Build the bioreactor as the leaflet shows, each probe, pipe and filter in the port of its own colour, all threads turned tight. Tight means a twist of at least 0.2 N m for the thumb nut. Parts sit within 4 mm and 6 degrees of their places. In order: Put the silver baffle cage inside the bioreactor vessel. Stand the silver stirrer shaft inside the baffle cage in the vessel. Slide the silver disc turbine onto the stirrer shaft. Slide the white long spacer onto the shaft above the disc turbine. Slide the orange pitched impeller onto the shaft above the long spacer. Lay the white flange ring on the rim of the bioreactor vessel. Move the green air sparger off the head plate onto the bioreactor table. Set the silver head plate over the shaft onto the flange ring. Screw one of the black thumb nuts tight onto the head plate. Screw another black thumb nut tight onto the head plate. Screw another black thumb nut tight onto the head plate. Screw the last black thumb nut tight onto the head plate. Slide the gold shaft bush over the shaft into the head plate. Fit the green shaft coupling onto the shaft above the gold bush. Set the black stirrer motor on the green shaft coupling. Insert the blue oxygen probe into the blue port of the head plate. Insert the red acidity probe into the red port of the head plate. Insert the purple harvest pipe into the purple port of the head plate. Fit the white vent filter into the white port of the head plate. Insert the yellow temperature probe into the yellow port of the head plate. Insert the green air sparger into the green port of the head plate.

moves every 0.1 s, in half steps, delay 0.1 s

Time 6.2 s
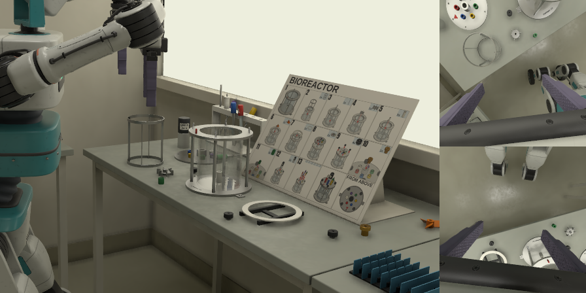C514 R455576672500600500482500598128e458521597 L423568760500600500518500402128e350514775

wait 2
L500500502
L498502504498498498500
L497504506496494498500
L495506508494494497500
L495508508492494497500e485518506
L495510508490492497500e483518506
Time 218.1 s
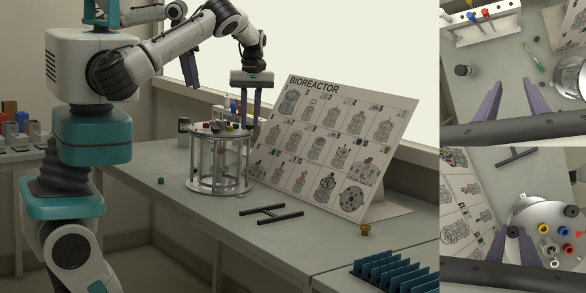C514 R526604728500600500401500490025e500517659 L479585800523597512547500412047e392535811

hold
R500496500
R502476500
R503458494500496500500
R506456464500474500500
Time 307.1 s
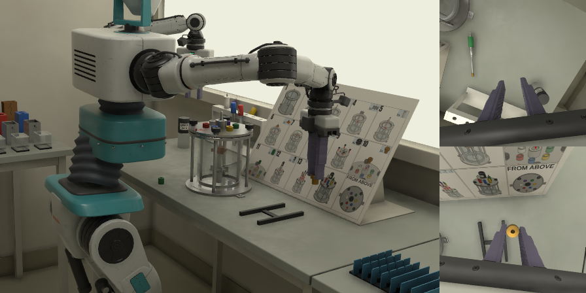C514 R568621669501600500540499408027e533540603 L479597819500600500408500539035e405546821

R426454566e508468533
R426456566e510464541
R426456566e509464545
R426456566
R429456565
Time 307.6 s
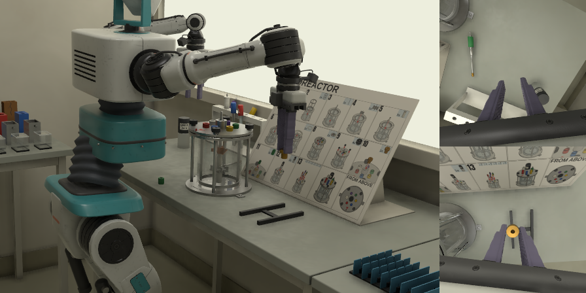C514 R547609688501600500540499408027e536531613 L479597819500600500408500539035e405546821

R429456565
R426456566
R428454567e495456568
R428454567e489454569
R428456567
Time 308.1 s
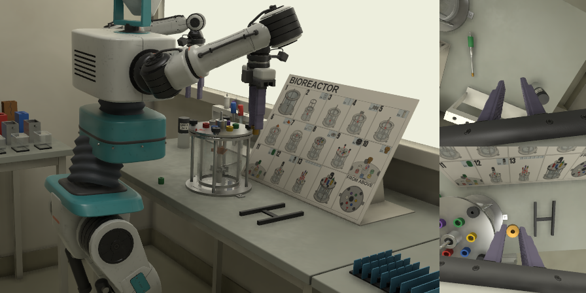C514 R527596706501600499540499408027e536521630 L479597819500600500408500539035e405546821

R427456564
R429454565
R429456565
R431460563
R446478549
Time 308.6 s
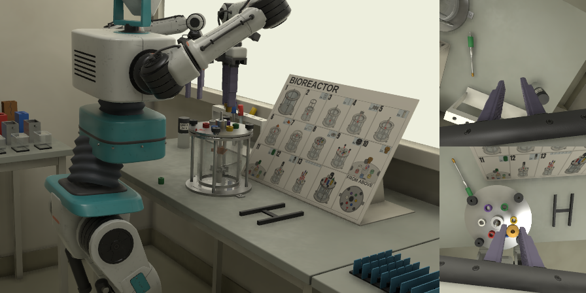C514 R507584724500600499540499408027e531511651 L479597819500600500408500539035e405546821

R465500530
R484506514
hold
hold
hold
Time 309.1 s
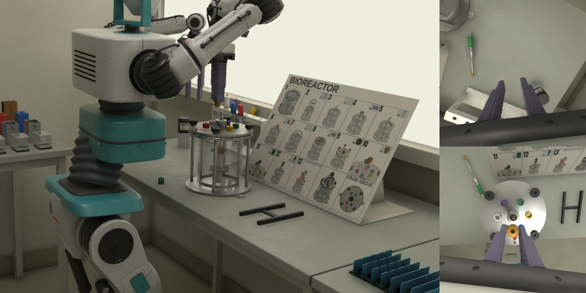C514 R501583730500600500540500408027e527509660 L479597819500600500408500539035e405546821

R513508505500500498500
R525516513
R519518510
R506516503
R500514500502500498500
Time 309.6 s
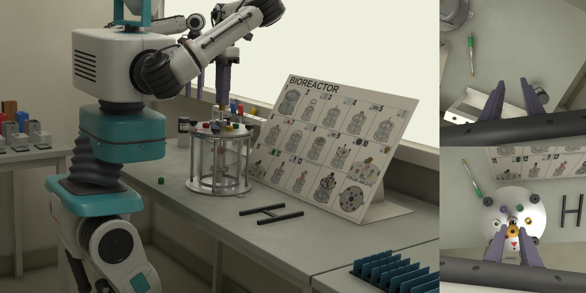C514 R504586732501600500540500408027e528510661 L479597819500600500408500539035e405546821

R500512500
R500508500
hold
hold
hold
R498514500
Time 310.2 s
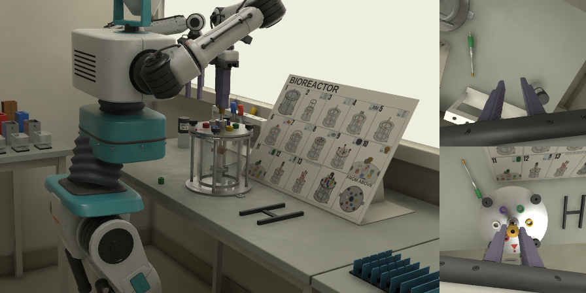C514 R504589732501600501540500408027e529511661 L479597819500600500408500539035e405546821

R498528500e501504506
R498532500e501506506
R498532500e503508506
R500528498
R500522500
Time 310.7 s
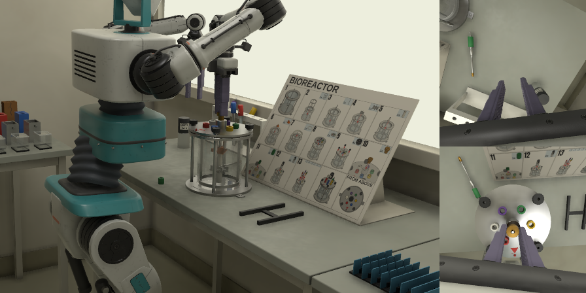C514 R504595731502600501540500408027e529513662 L479597819500600500408500539035e405546821

R500512500
hold
hold
R500504500500500500517
hold
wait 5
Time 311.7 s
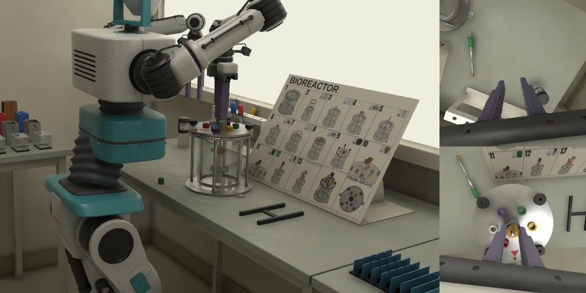C514 R504598731502600501539500408027e530513663 L479597819500600500408500539035e405546821

hold
R500498500 L498496498500498500500
R500480500 L481482488500484500500
R500458500498500502500 L462464478500466500500
R496438498495500508500 L445446466500452500500
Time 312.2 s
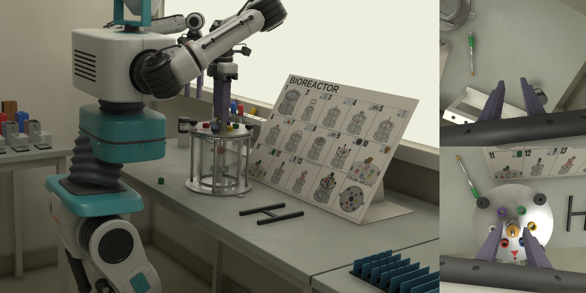C514 R504597732501600501540500408044e529513663 L477596818500600500406500534035e404546821

R496426498495500513500 L434436459500442500500
R494418497492500521500 L428430456500436502500
R492416497487500529500 L428432456498438502500
R492428497487500527500 L440442463498448502500e467476490
R492448497492500519500 L455456473498460502500e469470489
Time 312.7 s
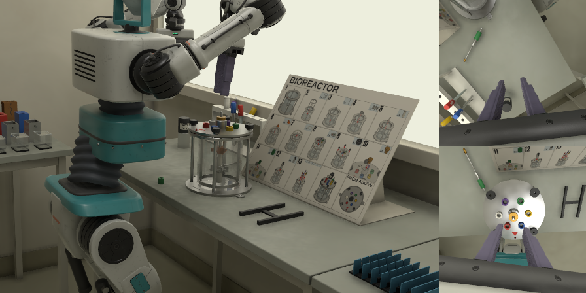C514 R503576731485599494540500408044e529511662 L459578807501600500402501481035e392543820

R496474498495500510500 L474476483498476502500e483480492
R500492500
hold
hold
B498500500
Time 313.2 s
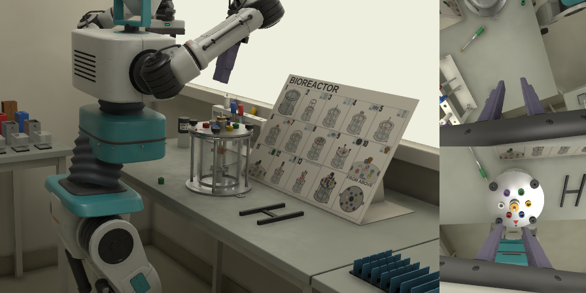C514 R502569731476597490540500408044e528512664 L453573803500600500408500462035e388539818

B490500500
B477500500
L496498498 B469500500
B471500500
B484500500
